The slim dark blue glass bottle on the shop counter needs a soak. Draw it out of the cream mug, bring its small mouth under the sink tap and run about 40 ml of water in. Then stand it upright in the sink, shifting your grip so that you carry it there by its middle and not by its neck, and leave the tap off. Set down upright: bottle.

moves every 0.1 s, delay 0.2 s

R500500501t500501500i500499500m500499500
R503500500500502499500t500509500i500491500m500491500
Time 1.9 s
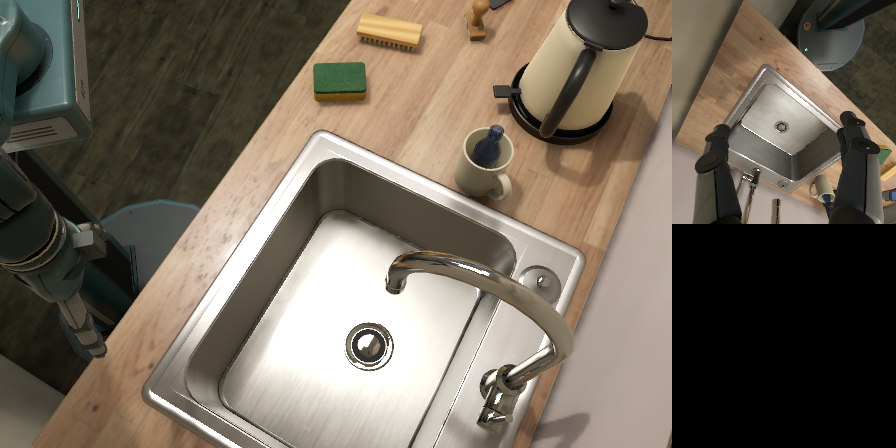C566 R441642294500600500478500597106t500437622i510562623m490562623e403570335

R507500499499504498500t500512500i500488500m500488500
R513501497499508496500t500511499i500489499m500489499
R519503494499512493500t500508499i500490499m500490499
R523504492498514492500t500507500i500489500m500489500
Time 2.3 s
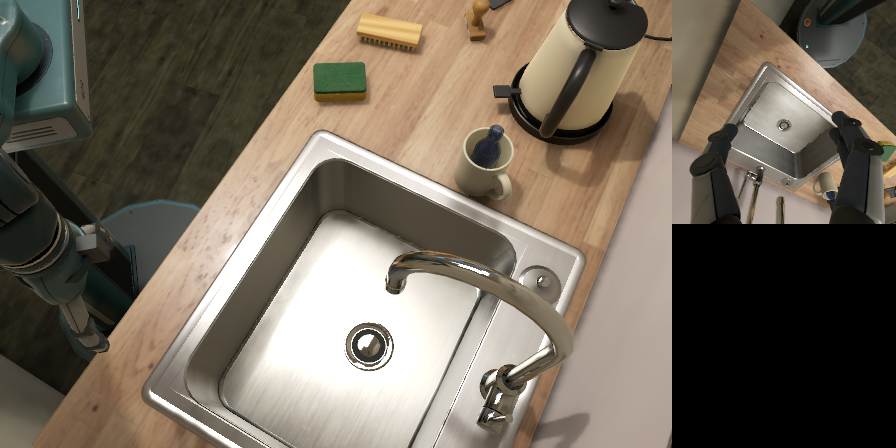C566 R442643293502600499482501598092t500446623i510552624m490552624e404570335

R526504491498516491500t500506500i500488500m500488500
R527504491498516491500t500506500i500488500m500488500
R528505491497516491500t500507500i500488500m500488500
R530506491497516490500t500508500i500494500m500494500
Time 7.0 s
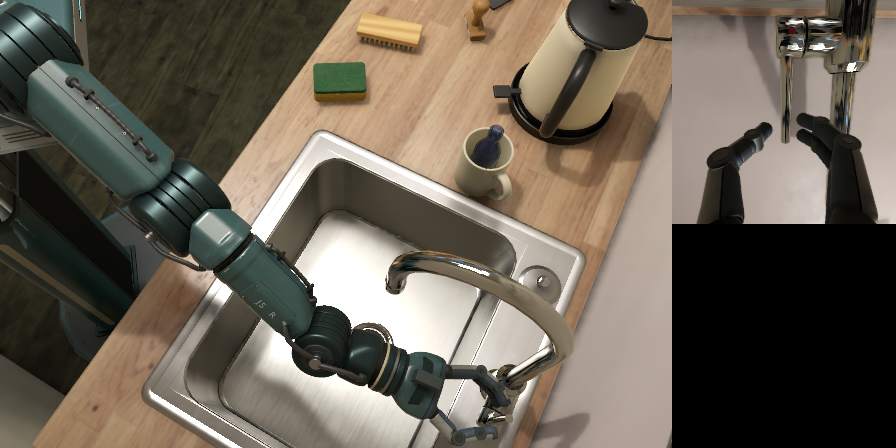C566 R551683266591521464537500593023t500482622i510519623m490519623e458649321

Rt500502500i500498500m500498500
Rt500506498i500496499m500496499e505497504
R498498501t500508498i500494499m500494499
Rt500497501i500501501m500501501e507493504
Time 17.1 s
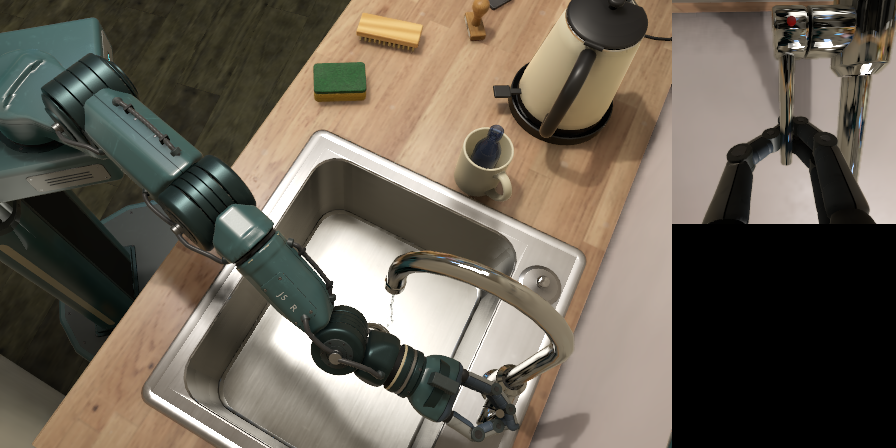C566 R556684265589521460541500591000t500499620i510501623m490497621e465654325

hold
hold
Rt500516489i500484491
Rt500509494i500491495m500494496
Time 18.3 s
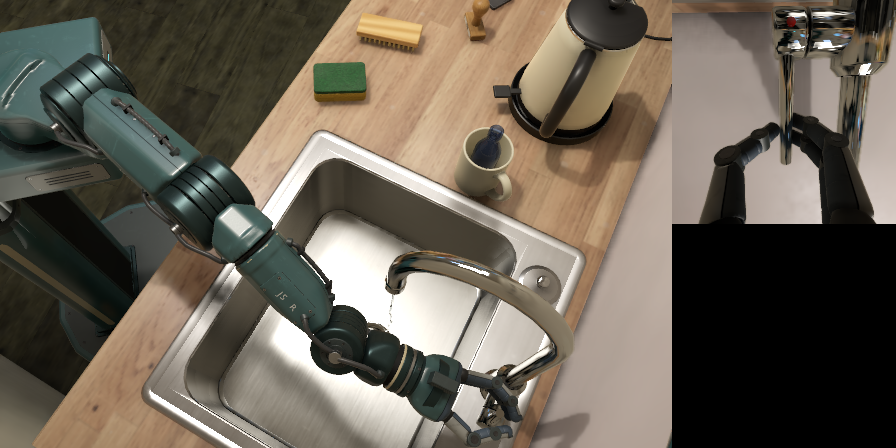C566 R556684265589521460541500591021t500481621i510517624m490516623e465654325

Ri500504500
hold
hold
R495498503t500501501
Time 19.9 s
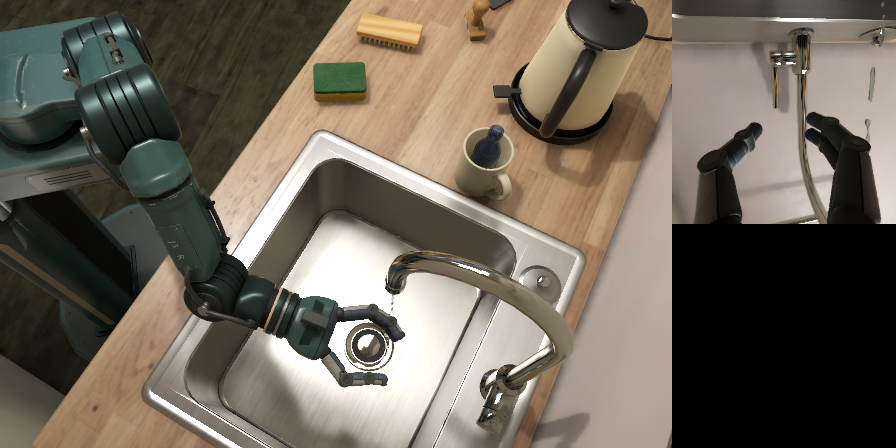C566 R515681288593519469532500595044t500470623i510529624m490529624e444626341

R495504551500493499500
R508506552500493499500
R518506550500493499500
R524505547500494499500
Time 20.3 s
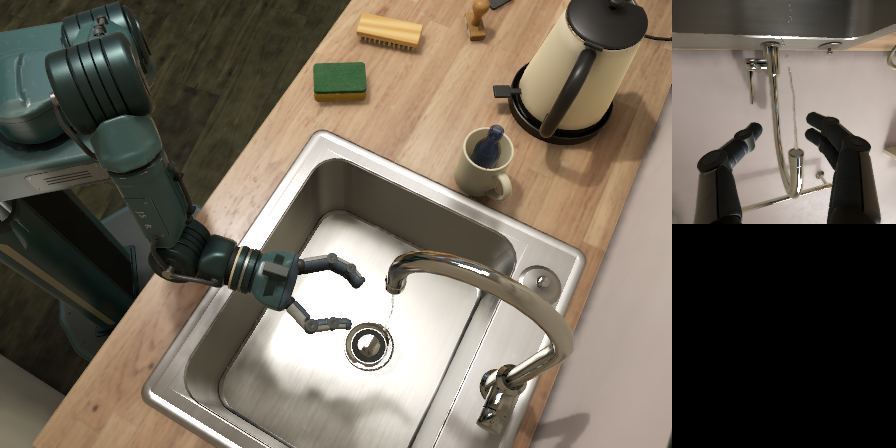C566 R509683308596517477523500597044t500470623i510529624m490529624e443623349

R527505546500495500500
R528504546500495500500
R529503545500495499500
R530502544500495499500
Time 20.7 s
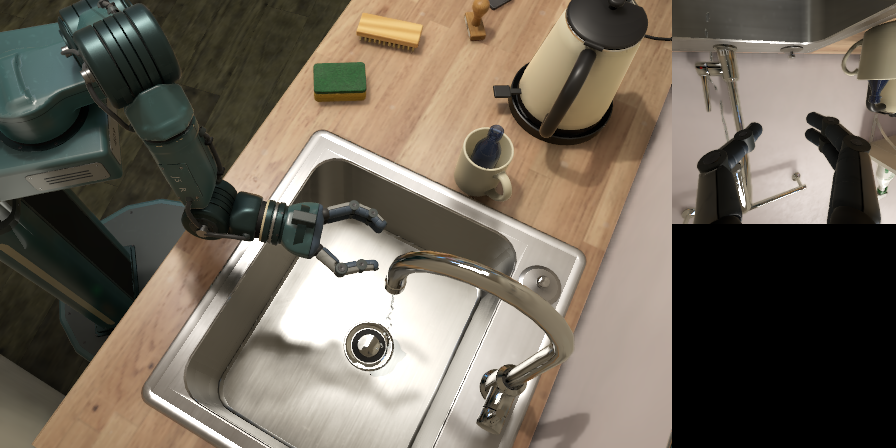C566 R518685326597517484516500599044t500470623i510529624m490529624e448624356

R530501543500495499500
R531500543500495499500
R532500542500495499500
R532499540500495499500
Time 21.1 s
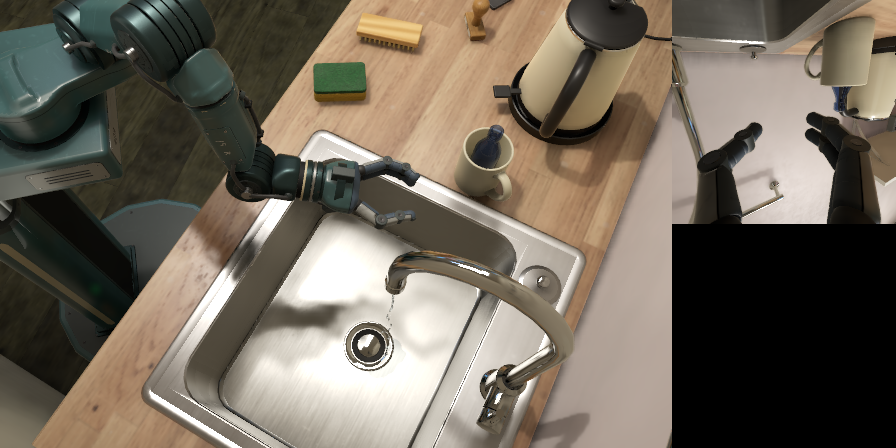C566 R532686345598515492509500600044t500470623i510529624m490529624e456626367

R529499536500495499500
R523499530500496499500
R516500521500497500500
R510499512
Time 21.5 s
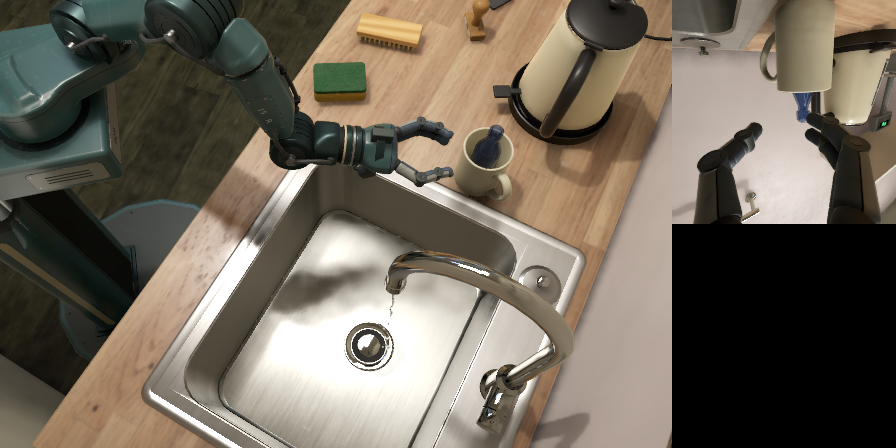C566 R546686363599514499501500600044t500470623i510529624m490529624e463629377

R504499504
hold
hold
hold
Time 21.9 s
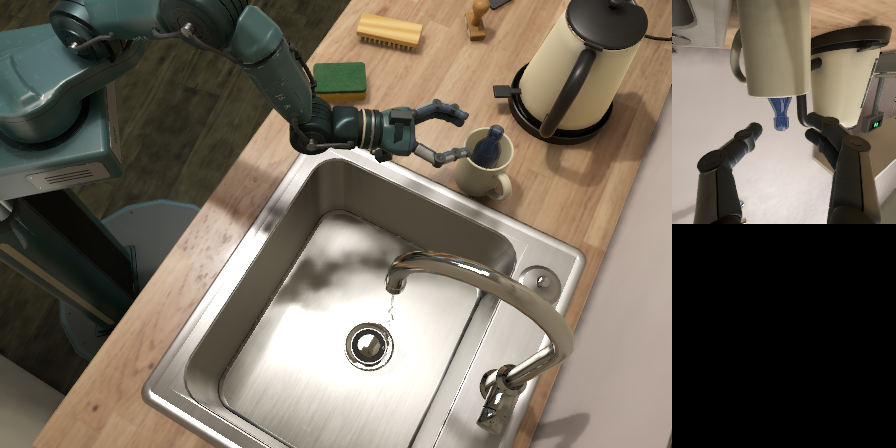C566 R551686369599514501499500600044t500470623i510529624m490529624e465630381

hold
R499500498
R499500497
hold
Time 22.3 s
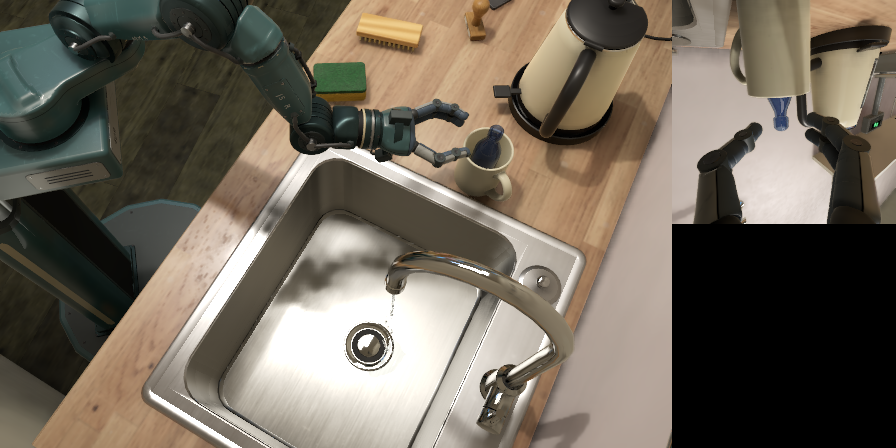C566 R551686369599514501498500600044t500470623i510529624m490529624e465630381

hold
hold
hold
hold
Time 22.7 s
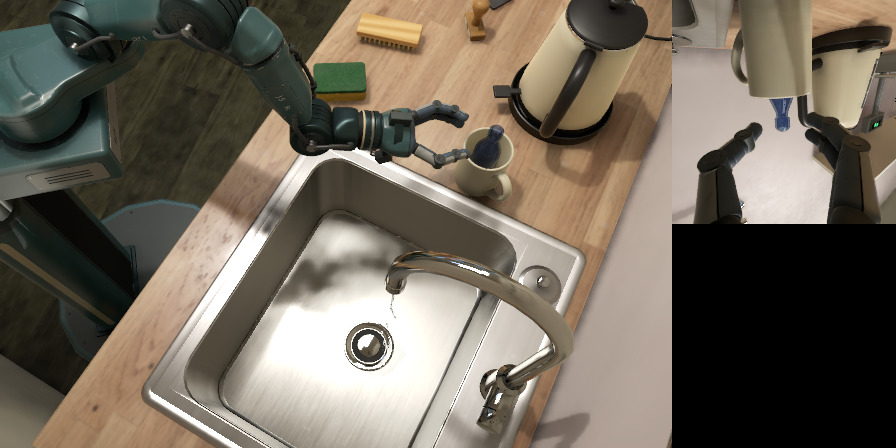C566 R551686369599514502498500600044t500470623i510529624m490529624e465630380

hold
hold
hold
hold
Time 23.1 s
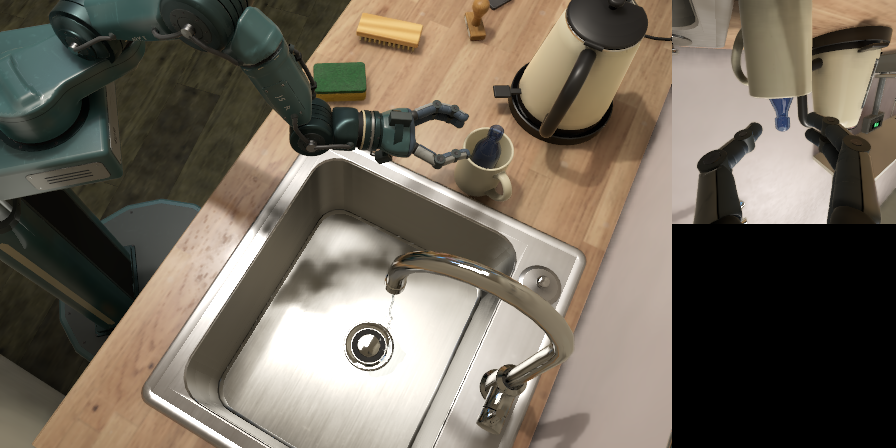C566 R551686369599514501499500600044t500470623i510529624m490529624e465630380

hold
hold
hold
hold
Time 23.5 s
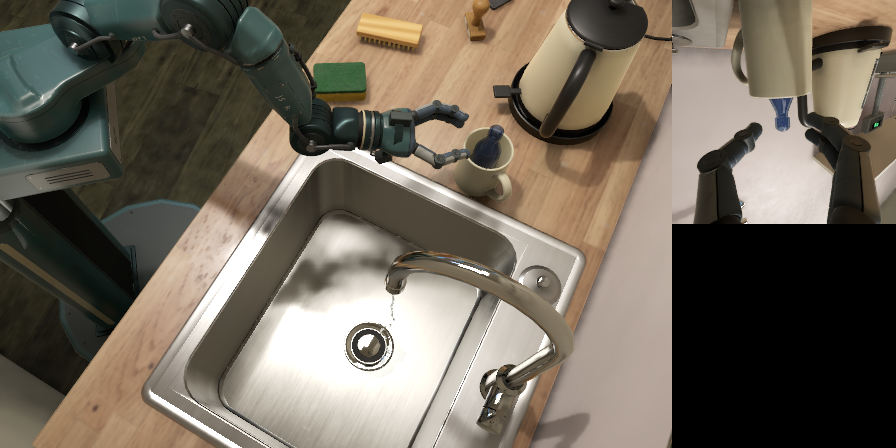C566 R551686369599514501499500600044t500470623i510529624m490529624e465630380

hold
R506499499t500504500i500496500m500496500
R513499498t500504499i500497499m500497499
R519499497t500511497i500491498m500491498
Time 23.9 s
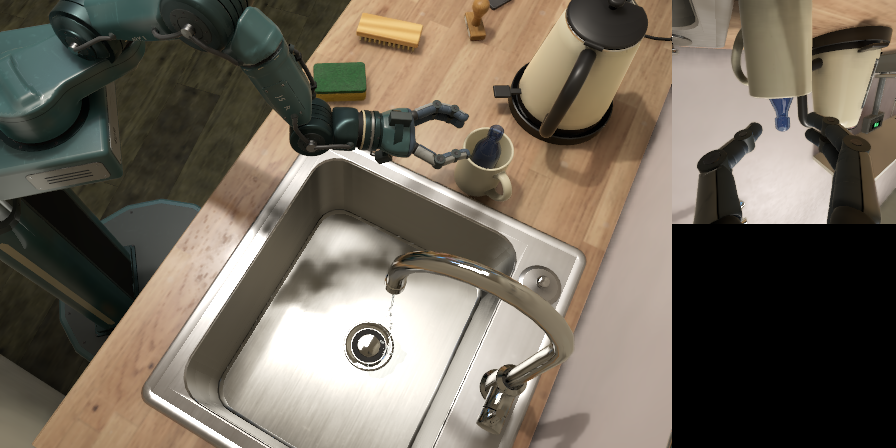C566 R551686369599514501499500600044t500470623i510529624m490528624e465630380

R521498498t500503499i500498499m500497499
R518498498t500508498i500493499m500493499
R513499499t500497502i500501501m500501501
R506499499500500499500i500501501m500502501
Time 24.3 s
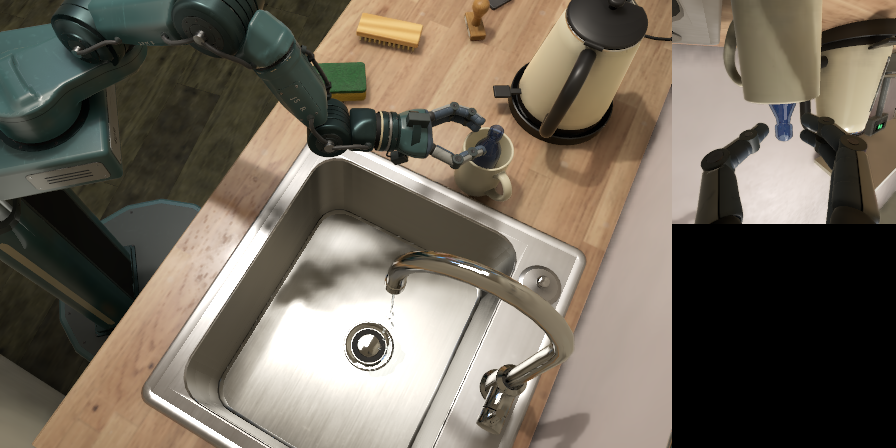C566 R560686368599514502498500600031t500478621i510523622m490522622e469634380

R501499499
R499499499t500498500
hold
hold
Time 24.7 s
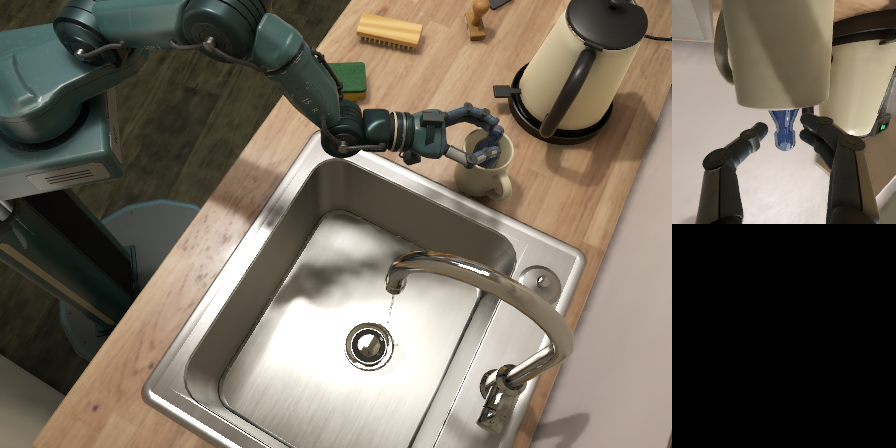C566 R562686368599513502498500600033t500476623i510523623m490523623e470635380

hold
Rt500502500i500498500m500498500
Rt500505500i500495500m500495500
Rm500495500
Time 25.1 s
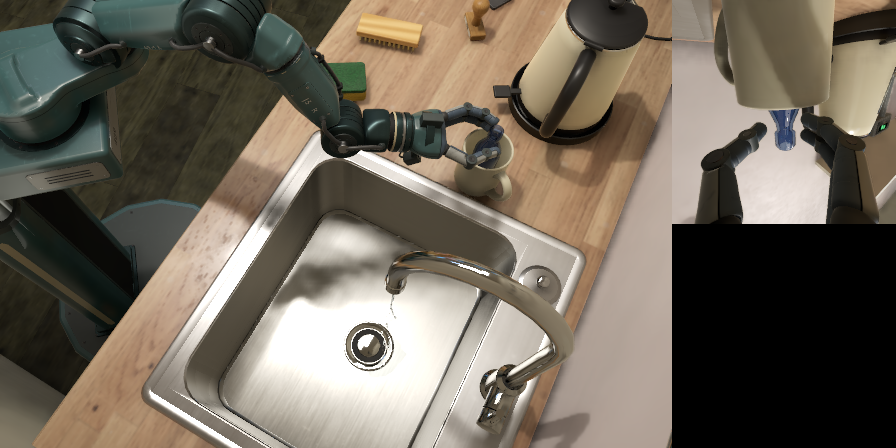C566 R562686368599513502498500600034t500475622i510523623m490523623e470635380

Rt500505500i500495500m500495500
Rt500505500i500495500m500495500
Rt500505500i500495500m500495500
Rt500505500i500495500m500495500
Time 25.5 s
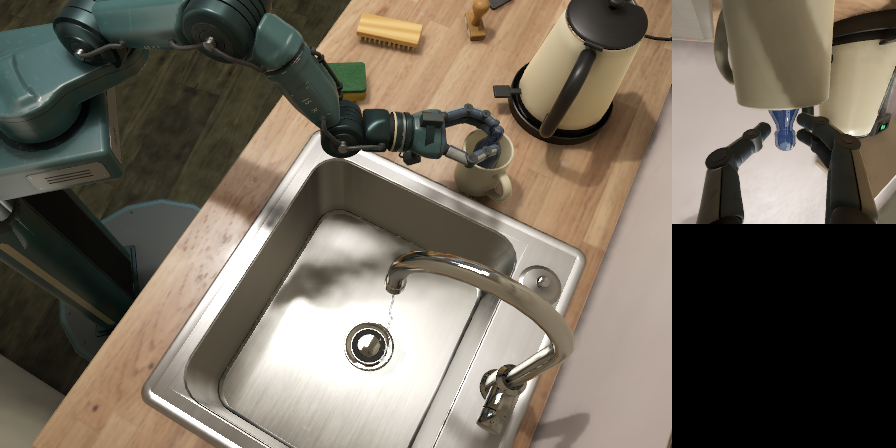C566 R562686368599513502498500600023t500481622i510518623m490518623e470635380

Rt500505500i500495500m500495500
Rt500499500i500499500m500495500
Rt500502499i500498499m500498499
Rt500509496i500493497m500495497
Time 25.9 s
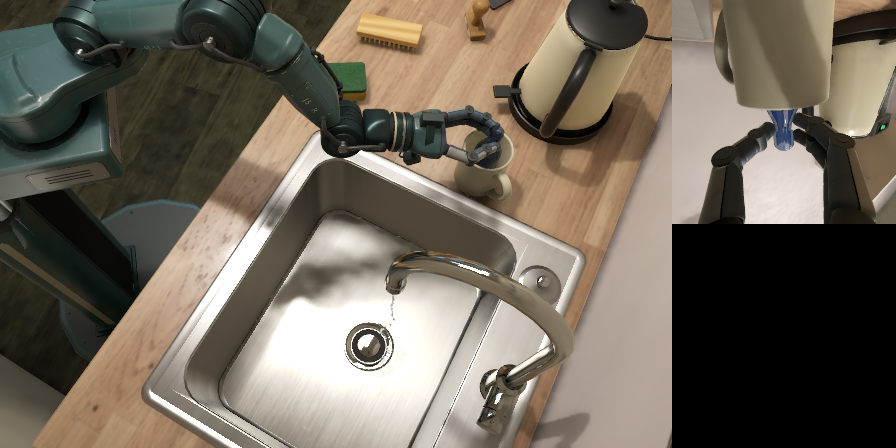C566 R562686368599513502498500600016t500484623i510515624m490514624e470635380

Rt500516494i500489496m500491496
Rt500517492i500487495m500489495
Rt500516493
Rm500488495
